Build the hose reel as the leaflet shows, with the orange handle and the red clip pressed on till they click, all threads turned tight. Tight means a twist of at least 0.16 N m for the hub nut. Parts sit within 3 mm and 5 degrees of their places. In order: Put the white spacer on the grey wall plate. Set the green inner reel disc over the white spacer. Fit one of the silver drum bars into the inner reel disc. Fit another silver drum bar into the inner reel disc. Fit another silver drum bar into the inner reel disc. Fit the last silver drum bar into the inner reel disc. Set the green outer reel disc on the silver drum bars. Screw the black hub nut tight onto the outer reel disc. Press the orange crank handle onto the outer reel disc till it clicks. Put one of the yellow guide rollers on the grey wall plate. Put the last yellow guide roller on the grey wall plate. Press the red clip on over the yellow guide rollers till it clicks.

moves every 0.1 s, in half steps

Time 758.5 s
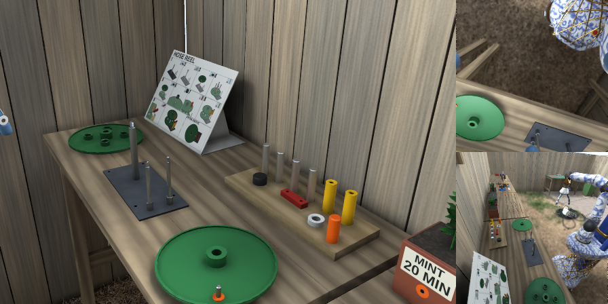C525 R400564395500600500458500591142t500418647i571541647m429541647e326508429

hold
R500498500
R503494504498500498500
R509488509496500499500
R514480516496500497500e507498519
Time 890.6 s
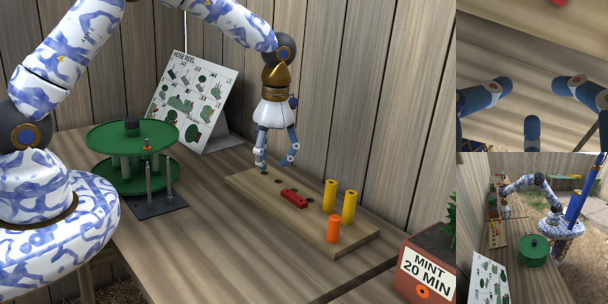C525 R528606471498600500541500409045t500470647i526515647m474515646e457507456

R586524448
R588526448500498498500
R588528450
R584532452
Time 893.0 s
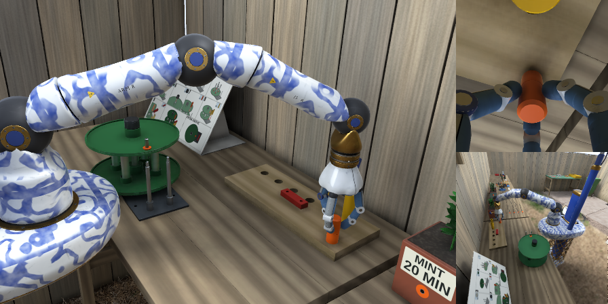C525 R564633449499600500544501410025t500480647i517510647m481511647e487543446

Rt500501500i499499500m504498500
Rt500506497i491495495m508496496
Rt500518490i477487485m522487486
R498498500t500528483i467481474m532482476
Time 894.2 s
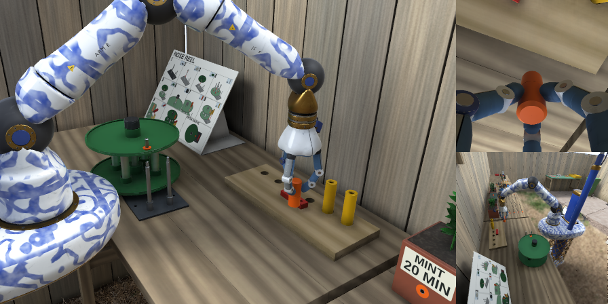C525 R539615460500600501544501410020t500483646i515509646m483510646e469516452

R409462542
R409464541
R409468541
R409468542
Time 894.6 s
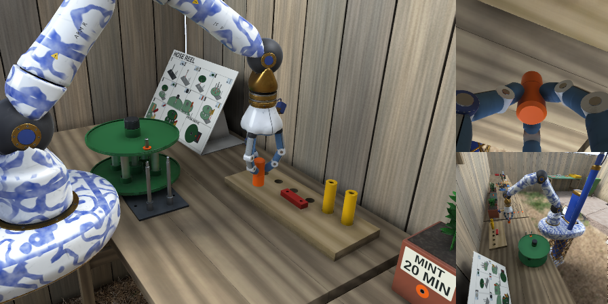C525 R519608470500600501544501410020t500483646i514509646m483509646e453503454

R409470542
R409470542
R409472542
R407472545
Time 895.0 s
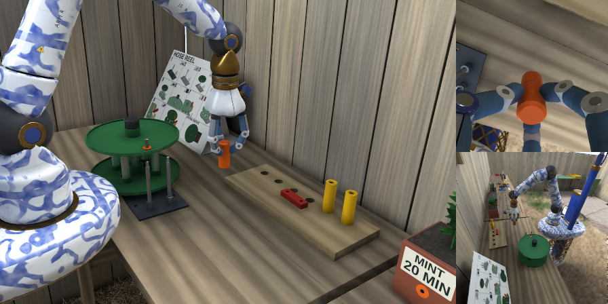C525 R498601479500600501544501410020t500483646i514509646m483509646e437494452

R407474543
R407474543
R407474543
R407476543
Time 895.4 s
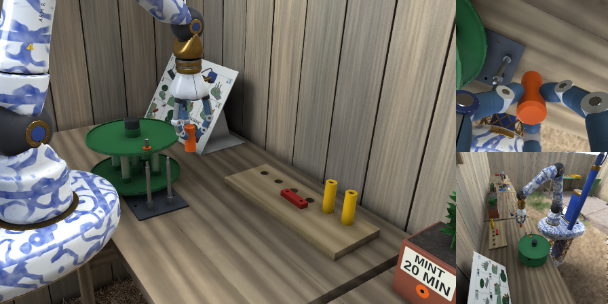C525 R478595489500600501544501410020t500483646i514509646m483509646e425489446

R409478544
R409480544
R411484540
R416488537
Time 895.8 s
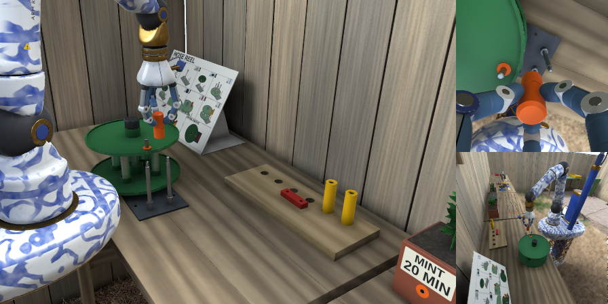C525 R457591498500600500544500410020t500483646i514509646m483509646e417487441

R437496529
R458502520t500527484i468481475m532481475
R481504511t500524486i471482478m529482478
Rt500521489i475484483m525484483
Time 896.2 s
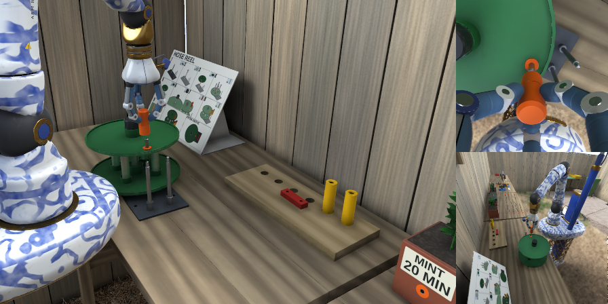C525 R449592502500600500544500410020t500482646i515509646m483509646e415487440

R500500500
hold
R500500500
R504510503
R507520507
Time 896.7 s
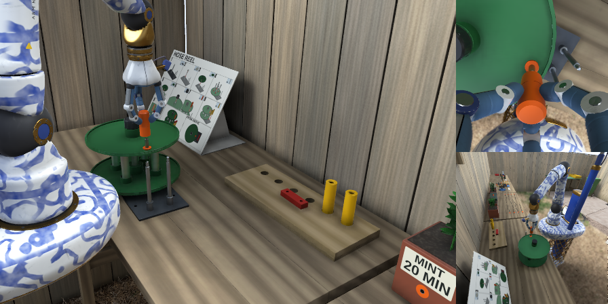C525 R450593502499600501544501410020t500482646i515508646m483509646e416487441

R505524505500502500500
R500524502
R500524500
R500522500
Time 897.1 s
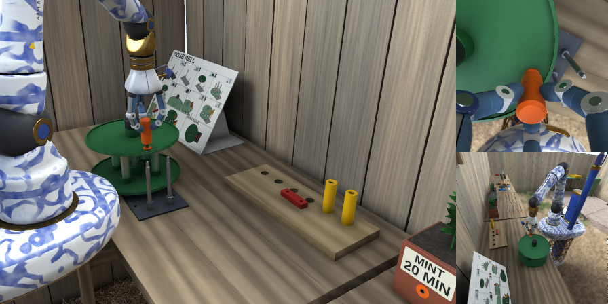C525 R450599503499600500543501410020t500482646i515508646m483509646e417488445

R500520500
R500518500
R500518500
R500518500
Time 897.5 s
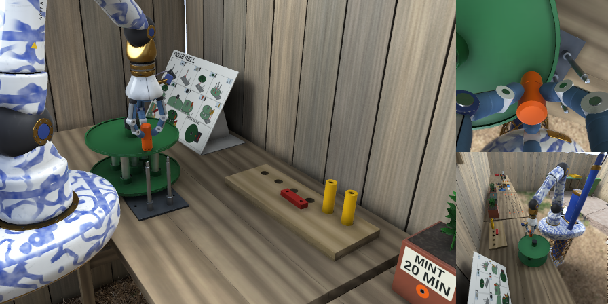C525 R450602503499600501543501410020t500482646i515509646m483510646e418489447

R500520500t500524486i472482479m529482479
R500524500t500527484i468481474m532482476
R498528500t500529481i465480470m534480472
R498530500t500528482m534480473
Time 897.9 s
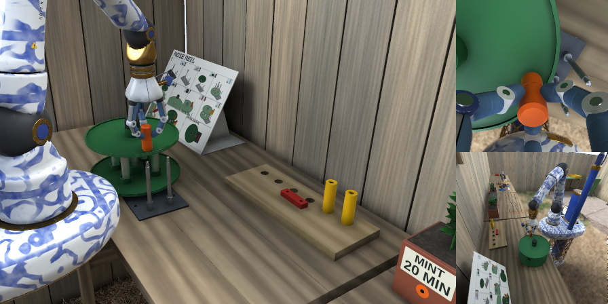C525 R450603503500600501543501410019t500484645i515509645m484510645e418489448

Ri465479471
Ri466479472
R500518500
R500508500
R500500500
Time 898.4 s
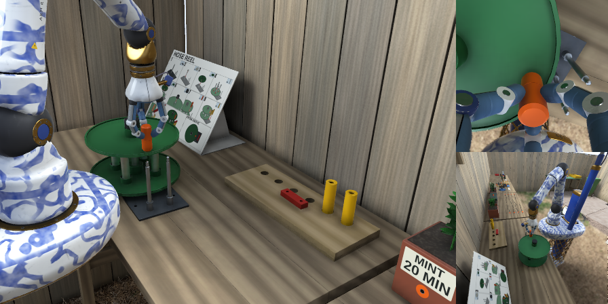C525 R450603503499600501543501410019t500484644i514510645m483511645e418489448

R500492500
R500488500
R500486500
R500488500t500526484i468481475m531482477
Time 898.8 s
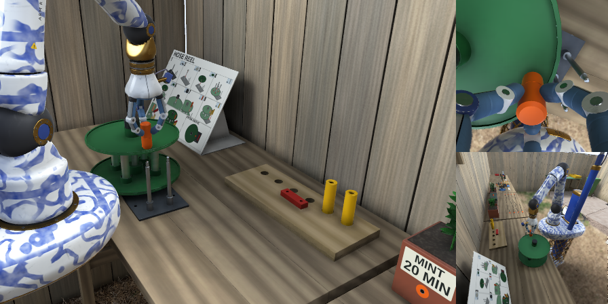C525 R450601503499600500543501410020t500483645i514509645m483510645e418489447

Rt500529482i466480472m534480474
hold
Rm534480473
R500494498
R500500498
R498504498t500523487i472484481m527484482
Rt500508496i490494495m510494495
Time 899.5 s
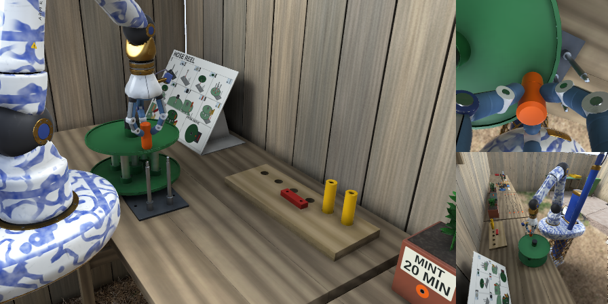C525 R450602503500600500543501410020t500483645i515509645m483510645e418489447

R500500498t500499500i501500500m500500501
Rt500499500i501500500m499500500
Rt500499500i501501500m499501500
Rt500499499i501501499m499501499
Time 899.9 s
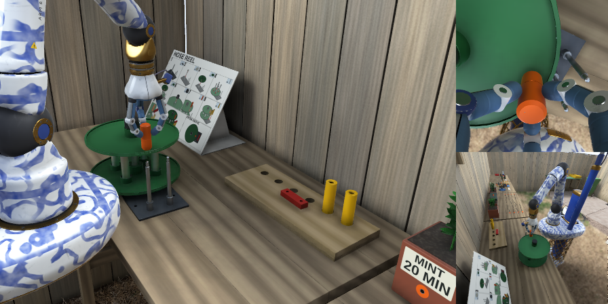C525 R450602503499600501543501410025t500480646i517510646m481511646e418489447

Rt500494500i505503500m495503500
Rt500490500i508504500m493504500
Rt500492501m494503501
Rm497501501
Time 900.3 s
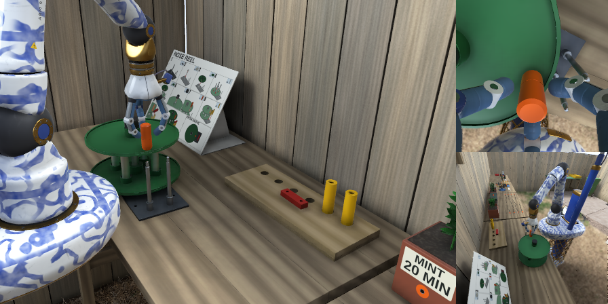C525 R450602503499600501543501410041t500471646i524514646m475515646e418489447

hold
hold
R500482500
R504464499
R521456493502502500500
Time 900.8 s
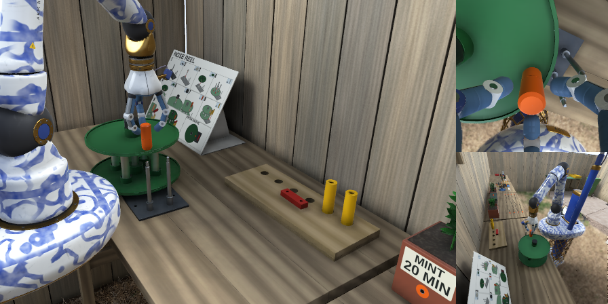C525 R450598503499600501543501410043t500470647i525514646m474514647e417488444

R543456488502506498500t500499500i502501500m499501500
R570468481499508496500
R590484476499510494500t500499500
R598496475501512494500
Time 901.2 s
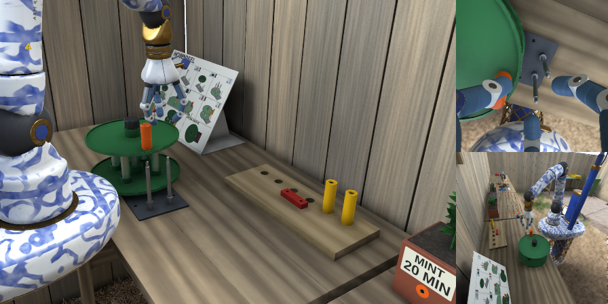C525 R465591499502600501538501407045t500469647i527515646m474515647e419488442

R601500472501512494500
R599504473501512494500
R597508473501512494500
R597510473501512494500
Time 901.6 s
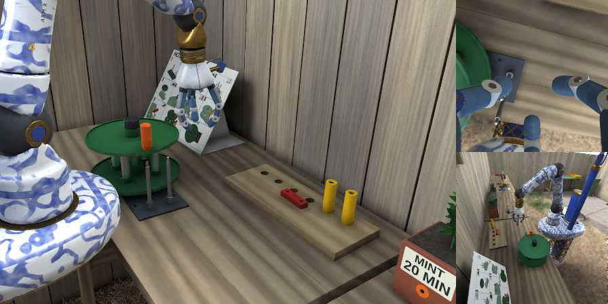C525 R487591493506600502529501404046t500469647i527515646m474515647e426490448

R599512473501512494500
R597514473503512494500
R597514473503512494500
R597516473503512492500
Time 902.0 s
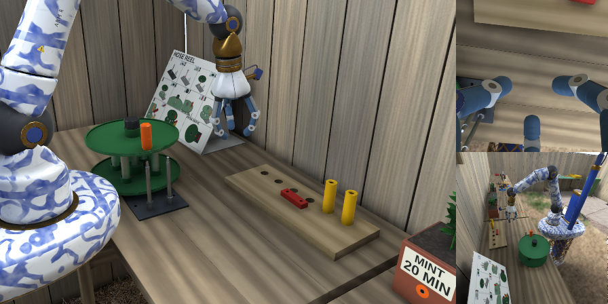C525 R509594486509600503520501402046t500469647i527515646m473515647e437495453

R599518475503512492500
R598518475503512494500
R597520473503510494500
R596522475503510494500
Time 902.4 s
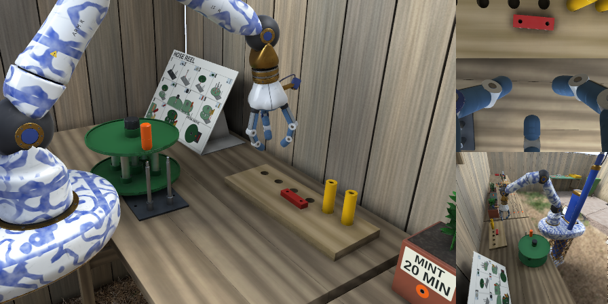C525 R531599480514599504511502401046t500469647i527515646m473515647e451503457

R596522475503512494500
R596526475503512494500
R596528475503512494500
R596530475505512491500
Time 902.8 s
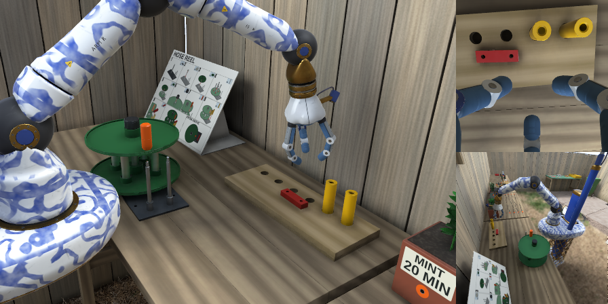C525 R553604474518598504502504400046t500469647i527515646m473515647e466515458

R592534478505510491500
R586536480503510494500
R578540481503510496500
R555540487503506496500
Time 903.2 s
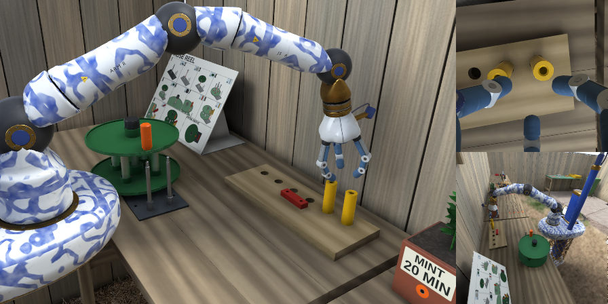C525 R572613469521598505494506400046t500469647i527515646m473515647e480532454

R531536494503504496500
R514520500
hold
hold
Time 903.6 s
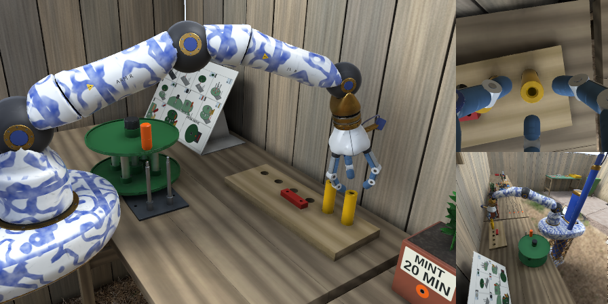C525 R576618468523597506493508401046t500469647i527515646m473515647e483538453

hold
hold
R500512498
R500524498
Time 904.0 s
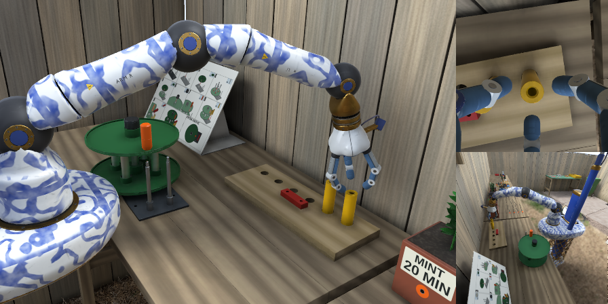C525 R576619468523597506493508401046t500469647i527515646m473515647e483538453

R500532498
R500532498t500503500i498499500m503498500
R500526498t500505500i496498500m505497500
R500520500t500505500
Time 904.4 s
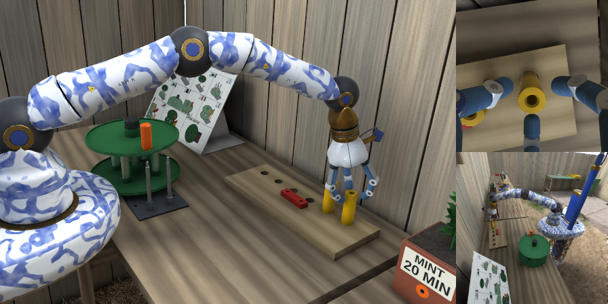C525 R576625467523597506493508401041t500472647i525515646m476514647e484541454

Rt500505500i496498500m505497500
R500504500t500505500i496498500m505497500
R500500500t500505500m505497500
Rt500505500i496498500m505497500
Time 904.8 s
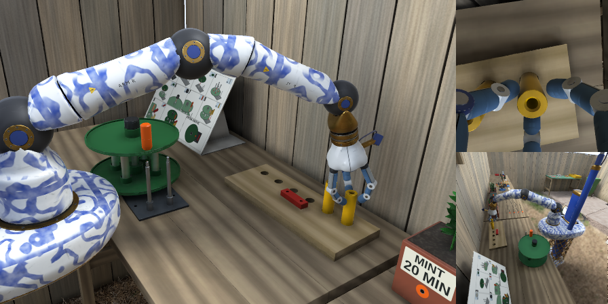C525 R576627467523597506493508401029t500478647i521512646m481511647e484542454

Rt500505500i497498500m505497499
Rt500501500i496498501m501499500
Rt500503499i497498499m505497498
Rt500509496i490494495m512493494
